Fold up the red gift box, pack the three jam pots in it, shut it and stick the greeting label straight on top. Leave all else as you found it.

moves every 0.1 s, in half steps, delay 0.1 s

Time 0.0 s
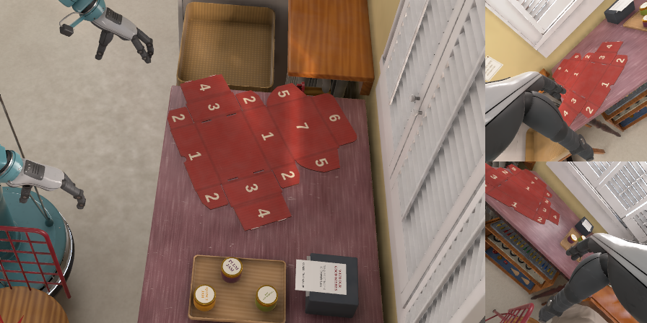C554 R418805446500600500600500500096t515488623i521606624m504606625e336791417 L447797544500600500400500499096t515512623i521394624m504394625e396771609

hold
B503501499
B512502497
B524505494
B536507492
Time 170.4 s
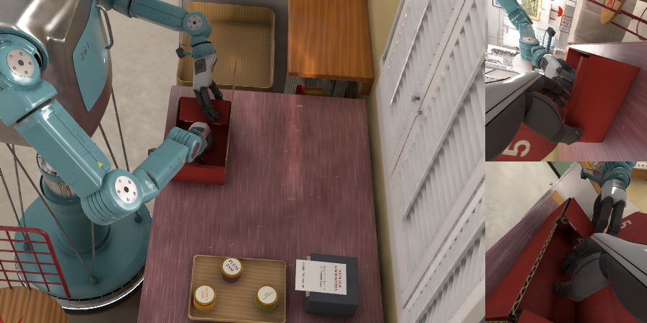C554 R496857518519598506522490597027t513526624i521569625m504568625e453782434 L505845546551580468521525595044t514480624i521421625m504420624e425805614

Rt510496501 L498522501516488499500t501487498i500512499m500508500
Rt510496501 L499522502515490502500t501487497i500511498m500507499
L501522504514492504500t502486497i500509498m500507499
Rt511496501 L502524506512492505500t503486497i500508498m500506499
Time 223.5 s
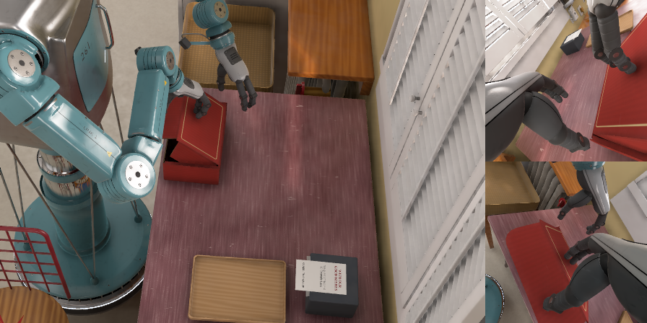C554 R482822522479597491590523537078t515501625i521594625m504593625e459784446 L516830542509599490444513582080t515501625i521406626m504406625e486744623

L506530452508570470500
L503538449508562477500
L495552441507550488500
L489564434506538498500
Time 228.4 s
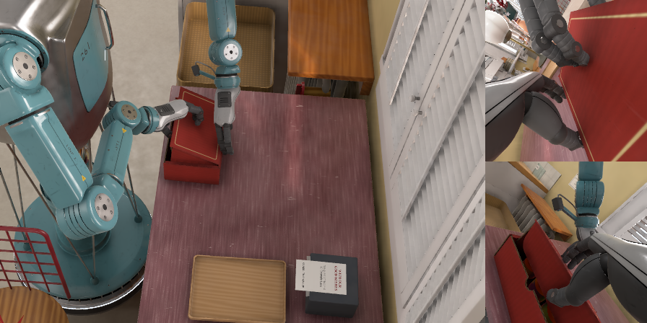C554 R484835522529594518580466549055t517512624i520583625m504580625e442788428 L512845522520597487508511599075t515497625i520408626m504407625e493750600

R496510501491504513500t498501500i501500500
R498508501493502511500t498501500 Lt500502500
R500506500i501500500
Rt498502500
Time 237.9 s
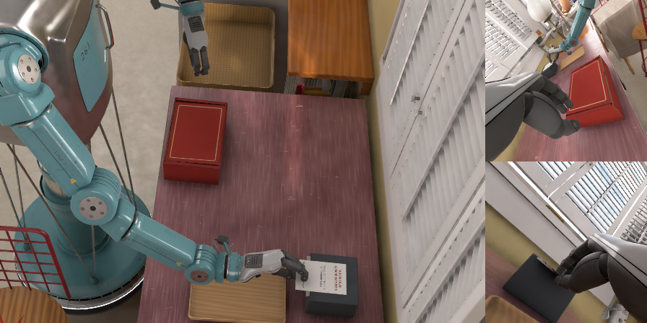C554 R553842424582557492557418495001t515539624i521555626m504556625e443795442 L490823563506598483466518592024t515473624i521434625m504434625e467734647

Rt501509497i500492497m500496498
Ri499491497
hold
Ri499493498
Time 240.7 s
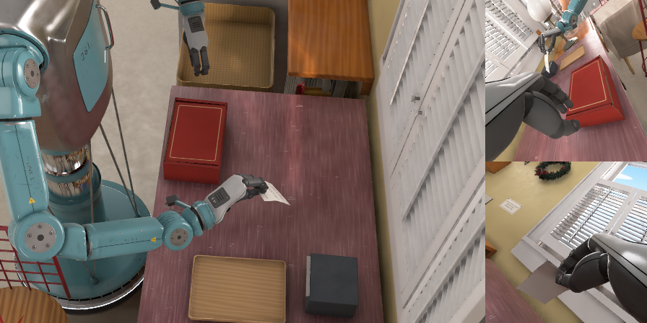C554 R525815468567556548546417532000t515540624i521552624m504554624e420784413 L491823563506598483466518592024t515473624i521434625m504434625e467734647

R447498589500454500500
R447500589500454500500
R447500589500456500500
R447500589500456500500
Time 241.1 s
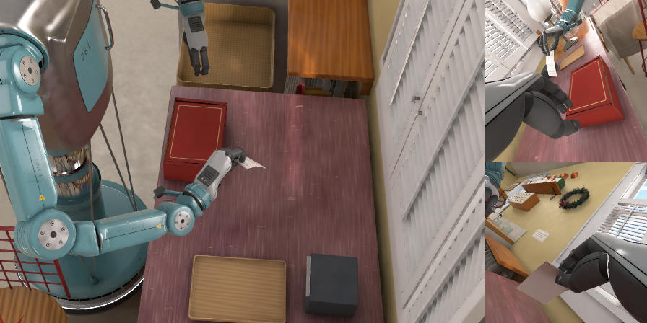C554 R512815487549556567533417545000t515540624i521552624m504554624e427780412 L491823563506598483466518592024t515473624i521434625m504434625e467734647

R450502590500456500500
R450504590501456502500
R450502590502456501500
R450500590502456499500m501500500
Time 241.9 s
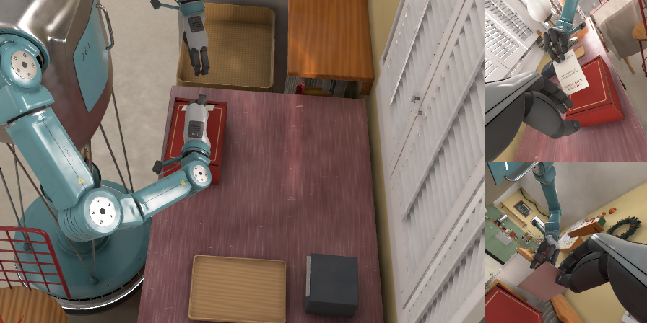C554 R492816521507556583505417555000t515541624i521552624m505555624e444781423 L491823563506598483466518592024t515473624i521434625m504434625e467734647

hold
hold
R501520504500504506500
R501540504500510513500
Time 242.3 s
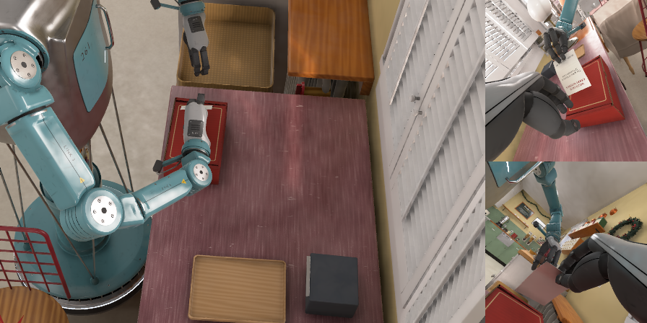C554 R492816521507556583505417555000t515541624i521552624m505555624e444782423 L491823563506598483466518592024t515473624i521434625m504434625e467734647

R499548496502510512500
R499544484500506506500
R497542478
R499542475501500502500
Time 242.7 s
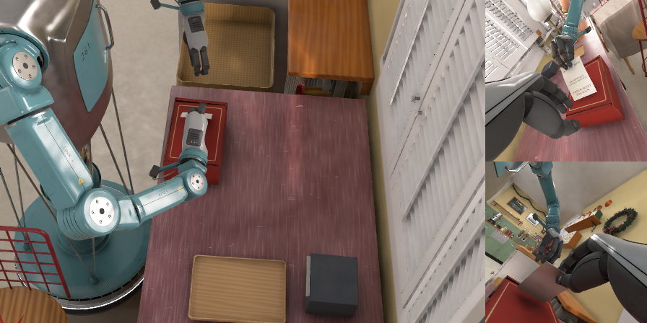C554 R492825519507556583514417555000t515541624i521552624m505555624e442786425 L491823563506598483466518592024t515473624i521434625m504434625e467734647

R497544476
R498542480
R498526488
hold
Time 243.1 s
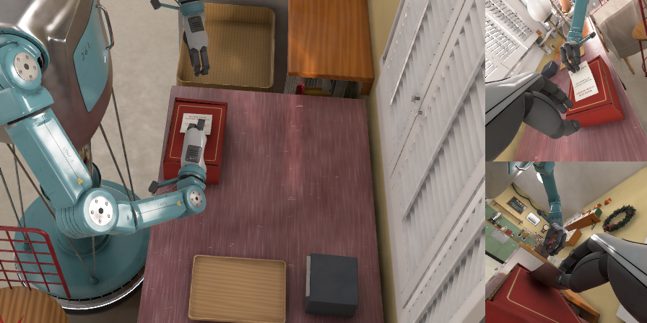C554 R491833515507556583515417554000t515541624i521552624m505555624e441788428 L491823563506598483466518592024t515473624i521434625m504434625e467734647

hold
hold
hold
Le493506506
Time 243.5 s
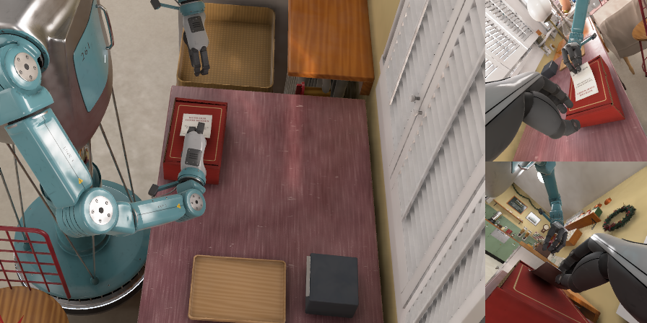C554 R491834514507556583515417554000t515541624i521552624m505555624e441788428 L491823563506598483466518592024t515473624i521434625m504434625e467734647

hold
Le488512510
Le486516510
Le483518513
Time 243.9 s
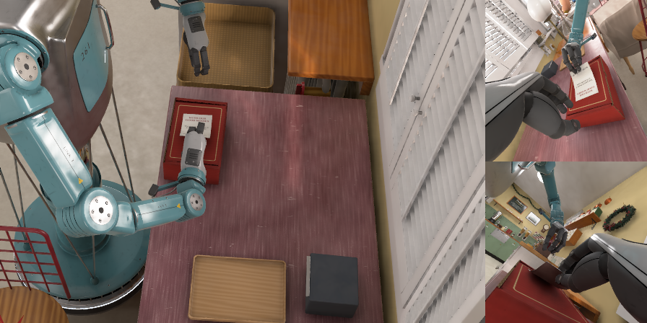C554 R491834514507556583515417554000t515541624i521552624m505555624e441788428 L491823563506598483466518592024t515473624i521434625m504434625e465736648

hold
Le486518508
Le483520512
R500502500 Le482522510
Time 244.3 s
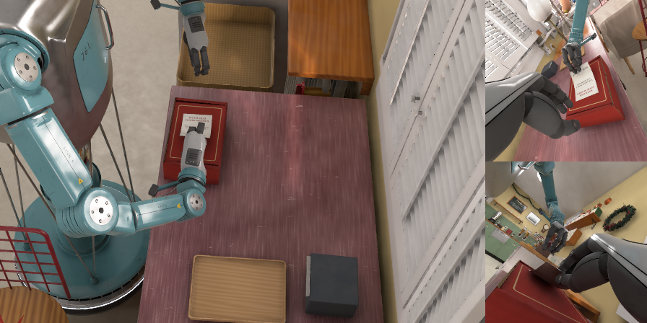C554 R491834514507556583515417554000t515541624i521552624m505555624e441788428 L491823563506598483466518592024t515473624i521434625m504434625e462740650

Le482522510
R500500500 Le480524510
Le481524508
Le481526506
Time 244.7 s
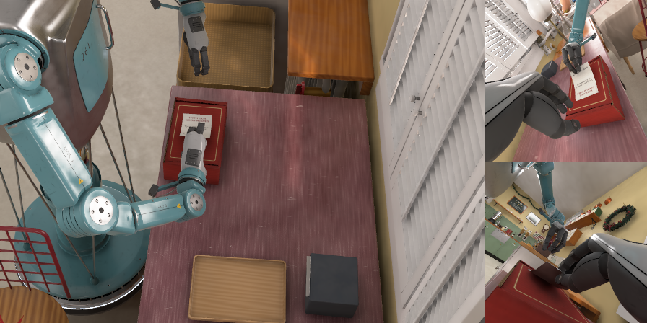C554 R491834514507556583515417554000t515541624i521552624m505555624e441788428 L491823563506598483466518592024t515473624i521434625m504434625e458745652

Le479528506
Le482526503
Le482526503
L500502494500504500500e489526499
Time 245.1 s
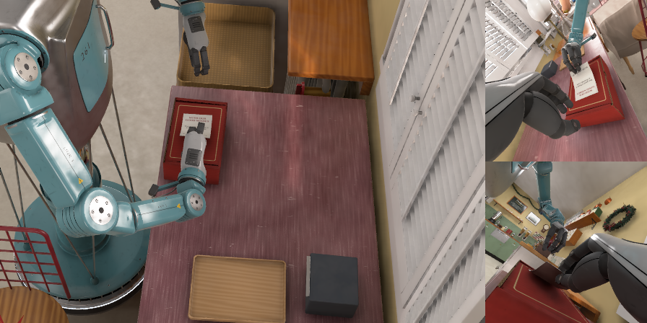C554 R491835514507556583515417554000t515541624i521552624m505555624e441788428 L491823563506598483466518592024t515473624i521434625m504434625e454751653

L506520465506522500500e531534472
L511540432513542500500
L514548416517550501500
L511548419519548501500
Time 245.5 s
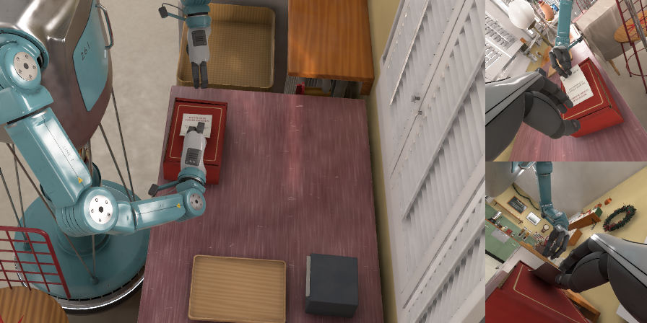C554 R491835514507556583515417554000t515541624i521552624m505555624e441788428 L492830551501599490490510599024t515473624i521434625m504434625e466759642

L505544432525532501500
L501538448529514500500
L501532468523504499500
L499526484514500498500
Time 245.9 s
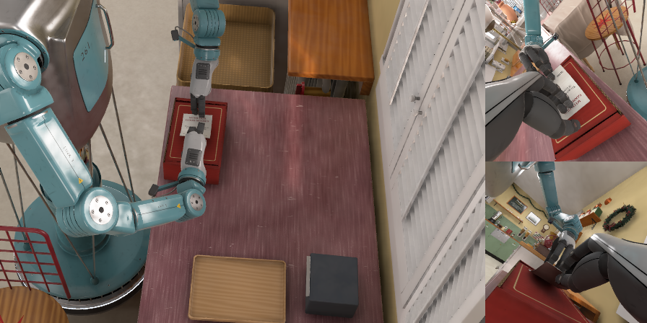C554 R491834514507556583515417554000t515541624i521552624m505555624e441788428 L493838540500600508505492600024t515473624i521434625m504434625e478764625

hold
L500506500
hold
Li501498500
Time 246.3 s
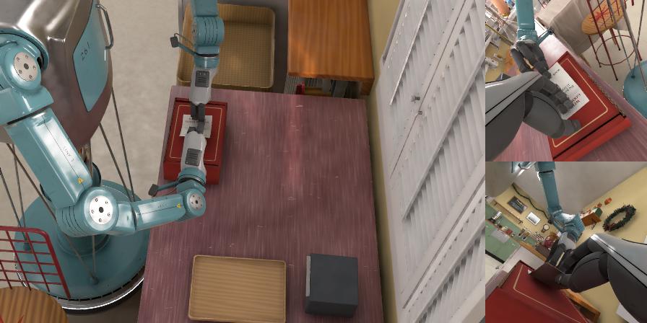C554 R491834514507556583514417554000t515540624i521552624m505555625e441788428 L493839539501599510505490599023t515473624i521435625m504435625e479764623

hold
Rt501501500i500499500 Lm500498501
Rt499500500i500499500 L499504502i500497501
Rt500499500i500501500m500501500
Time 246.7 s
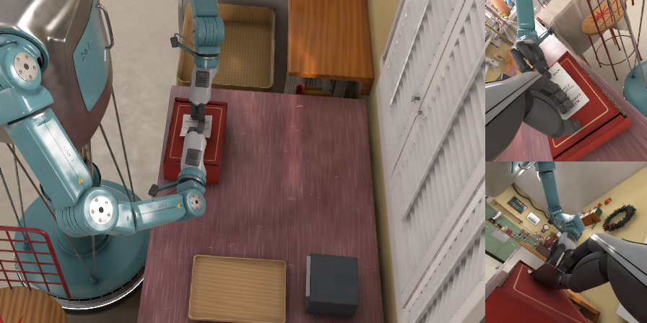C554 R491834514507556583514417554000t515540624i521552625m505555625e441788428 L493840539501599510505490599023t515473624i521435625m504435625e479765623

Rt500498500i500502500m500502500
Rt500497500i500503500m500503500 Li500497501m500497501
Rt500497500i500504500m500504500
Rt500492500i500508500m500506500
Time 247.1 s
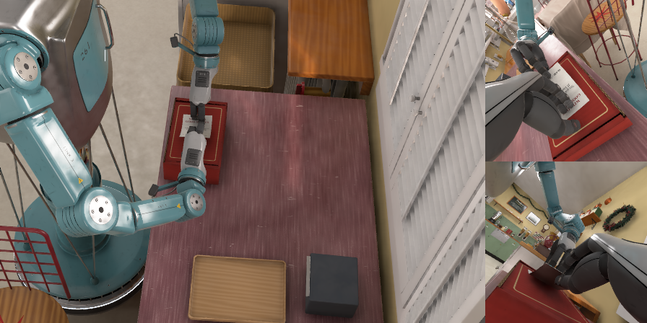C554 R491834514507556583515417554004t515537624i521555625m505558625e441788428 L493839540501599510505490599023t515473624i521435625m504434625e479765624

Rt501491500 Li500496501
Rt501491500i500506501m500503501
Rt501494500
Lm500497501
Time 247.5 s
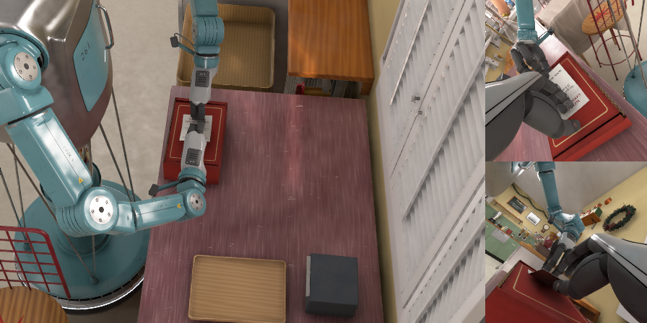C554 R491834515507556583514417554019t514528624i521562625m505563625e441788428 L493839540501599510505490599023t515473624i521435625m504434625e479764624

Rt502499500m499501500 Li500496501
hold
Rt502501501
Li500495501
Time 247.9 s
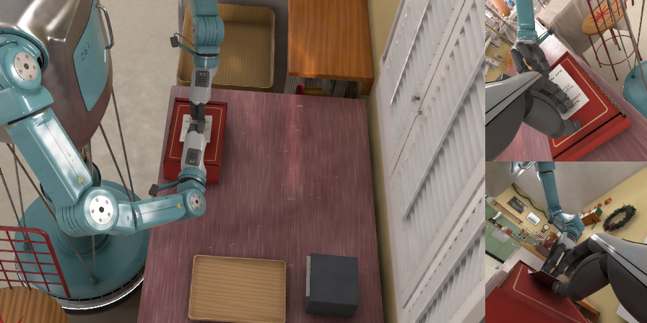C554 R491834515507556583514417554021t514527624i521563625m504564625e441788428 L493839540501599510505490599023t515473624i521434625m504434625e479764624

Rt502502501
Rt502502500
Rt502502500
Rt502502500 Lm500497502
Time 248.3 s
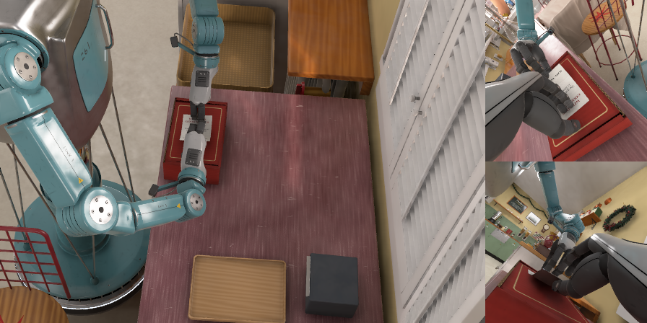C554 R491834514507556583514417554019t516529625i521563625m504564625e441788428 L493839540501599510505490599024t515473624i521434625m504434625e479764624

Rt500502500
Rt499501500
R501500498
R499500477
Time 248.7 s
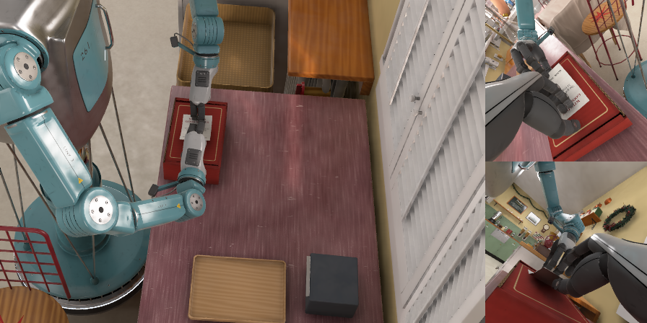C554 R491834514507556583514417554018t516531625i521563625m504564625e441788428 L493839540501599510505490599024t515473624i521433625m504434625e479764624

R497498455
R496482439
R494464433498502499500t500498500i500502500m500501500
R489450422487510498500t500493500i500507500m500507500
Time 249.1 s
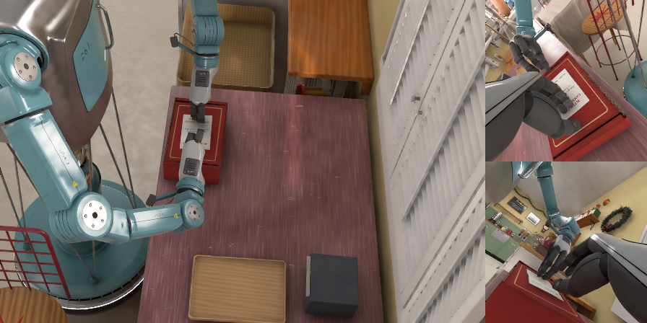C554 R490831503508556582514418555018t516530625i521563625m504564625e437784420 L493839540501599510505490599024t515473624i521433625m504434625e479764624

R482444413475518499500t500489500i500511500m500511500
R477442409468524499500 Lm500496501
R476444413468526497500
R485464442479516498500
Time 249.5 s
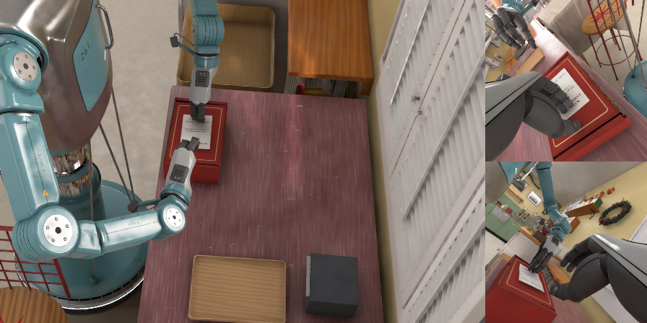C554 R487819483521572566524431568039t515520625i521574626m504574625e423765402 L493839540501599510505490599024t515473624i521433625m504434625e479764624

R493486477
R499500498500500500500 Li501497501
hold
hold
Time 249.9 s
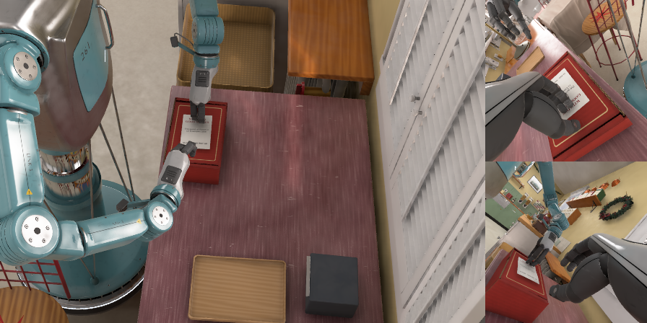C554 R486818481523574563525433570040t515520625i521574626m504575625e421762400 L493839540501599510505490599024t515473624i521433626m504433625e479764624

L499494502i500497501
L501484496498500501500t500503500i500494501m500494501
L515490458486500502500t500509500i500491500m500491500
R500500500 L526506427477500501500i500494499m500494499e516518456
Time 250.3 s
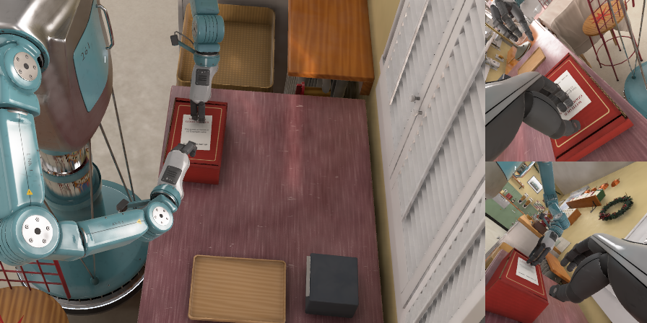C554 R486818481523574563525433570040t515520625i521574626m504575625e421762400 L494837536501600506505494600033t515476624i521427627m504427626e480765622

L522518441482500501500i500497499m500497499
L510522476m500500499
hold
hold
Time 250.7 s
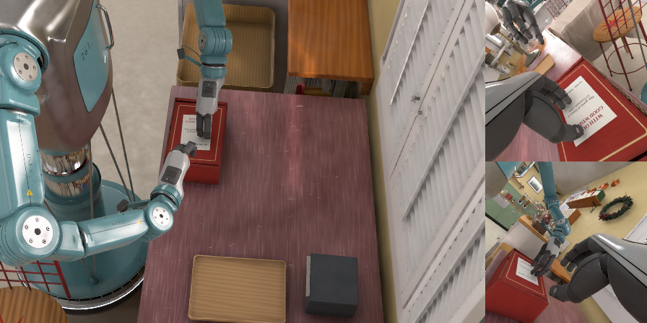C554 R486818481523574563525433570040t515520625i521574626m504575625e421762400 L497840528500600498505502600043t515482624i522424626m504424625e481767617

L499502504500500500500
L493494504
L462492505
L435496507
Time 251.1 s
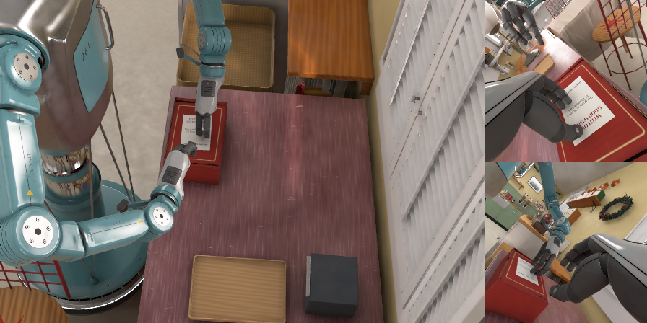C554 R486818481522574563525433570040t515520625i521574626m504575625e421762400 L494839529500600499505501600042t515482624i522424626m504424625e481767619

L447510505
L480518502
L498514501
hold
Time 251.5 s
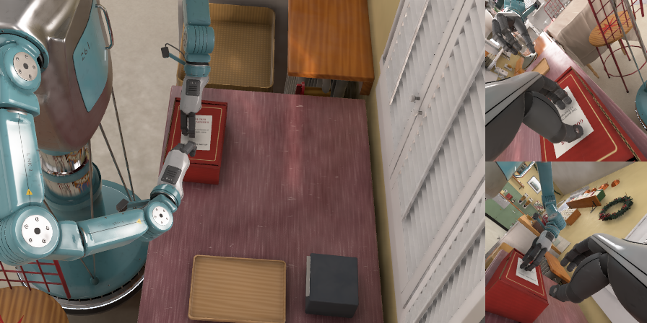C554 R486818481523574563525433570040t515520625i521574626m504575625e421762400 L487840529500600498505502600043t515482624i522424626m504424625e479769620

L501500502
L499490496
L499490469
L496496447
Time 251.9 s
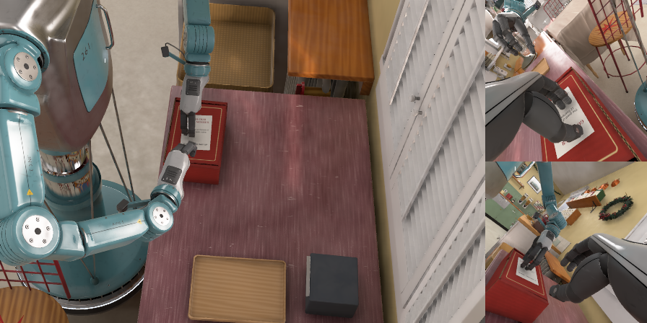C554 R486818481523574563525433570040t515520625i521574626m504575625e421762400 L487839527500600499505501600042t515482624i522424626m504424625e479769619

L497508457
L499518484
hold
hold
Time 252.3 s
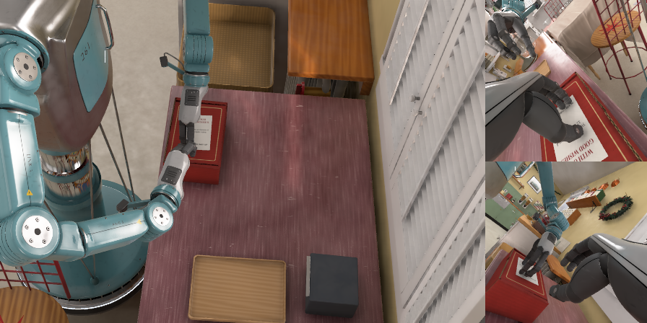C554 R486818481523574563525433570040t515520625i521574626m504575625e421762400 L487840521500600498505502600043t515482624i522424626m504424625e480771614

L501500502
L506492500
L537490497
L563494496
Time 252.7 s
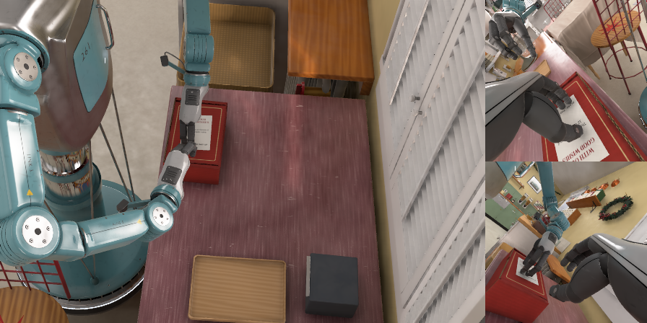C554 R486818481523574563525433570040t515520625i521574626m504575625e421762400 L490839521500600499505501600042t515482624i522424626m504424625e481770613

L551508495
L520518498
L500514500
L499512502
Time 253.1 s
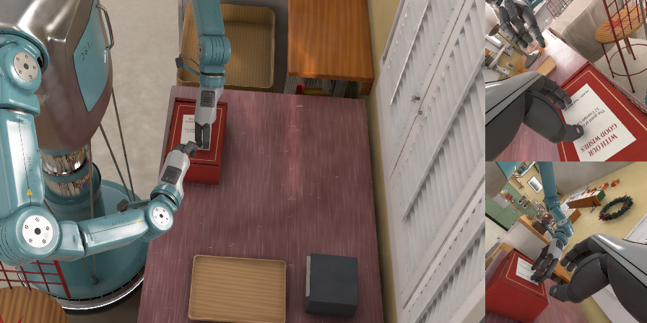C554 R486818481523574563525433570040t515520625i521574626m504575625e421762400 L496840520500600498505502600043t516483624i522424626m504424625e483769611

L499502502
L499494502
L499492502
hold
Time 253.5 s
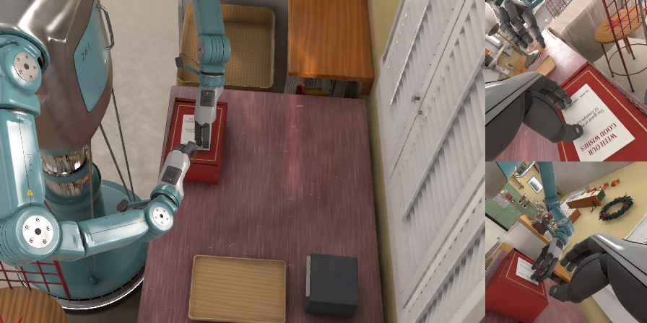C554 R486818481523574563525433570040t515520625i521574626m504575625e421762400 L496839521500600499505501600042t515482624i522424626m504424625e483769611

hold
hold
L496470522498498501500t500503500i500497500m500497500e500478529
L493442546498494499500t500509500i500492500m500492500
L490444572496486499500i500492500m500492500
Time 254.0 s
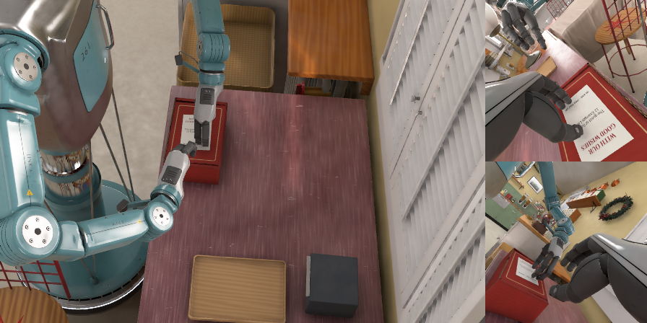C554 R486818480523574563525433570040t515520625i521574626m504575625e421762400 L496834524500600498504502600045t515483624i522423626m504423625e482765617

L488462585492480500500
L488472591489476499500
L488474593489474499500
L488474593491474498500
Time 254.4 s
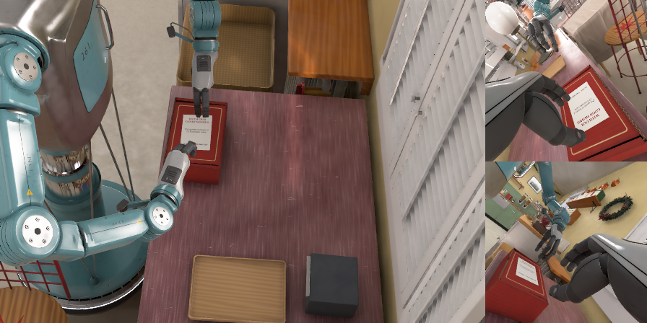C554 R486818481523574563525433570040t515520625i521574626m504575625e421762400 L493826541502600492489509599059t515490624i522416626m504416625e470760638

L490472593491474498500
L490474593489474499500
L491476586490476501500
L491484555494486500500
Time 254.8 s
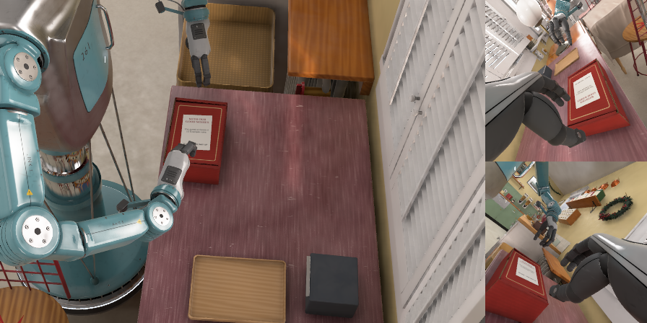C554 R486818481523574563525433570040t515520625i521574626m504575625e421762400 L491820561506599485470516594059t515491624i522416626m504416625e453751654

L498494520
hold
hold
hold
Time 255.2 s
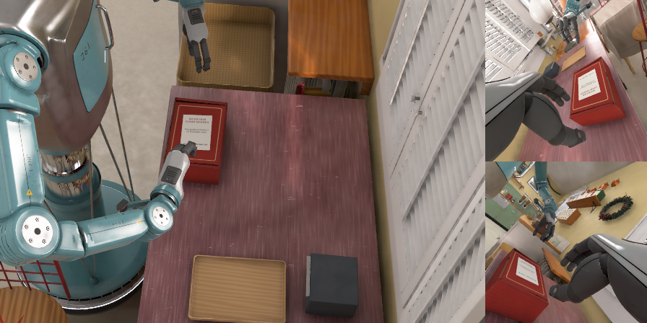C554 R486818480523574563525433570040t515520625i521574626m504575625e421762400 L491819565507598483467518592059t515491624i522416626m504416625e450750655

hold
hold
hold
hold
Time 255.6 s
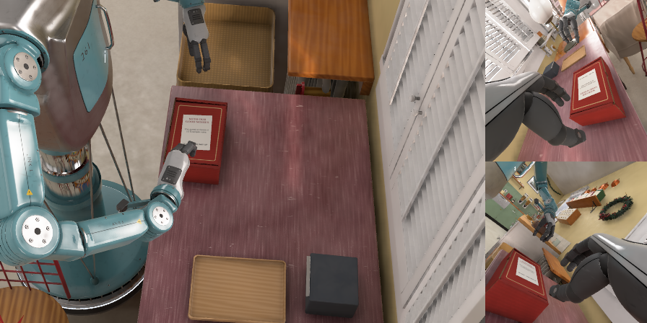C554 R486818481523574563525433570040t515520625i521574626m504575625e421762400 L491819565507598483467518593059t515491624i522416626m504416625e450750655

hold
hold
hold
hold
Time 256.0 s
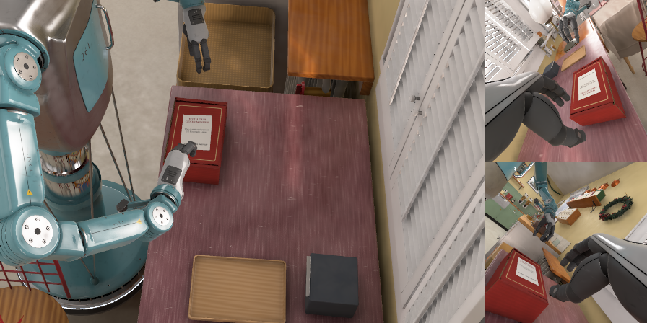C554 R486818481523574563525433570040t515520625i521574626m504575625e421762400 L491819565507598483467518593059t515491624i522416626m504416625e450750655

done
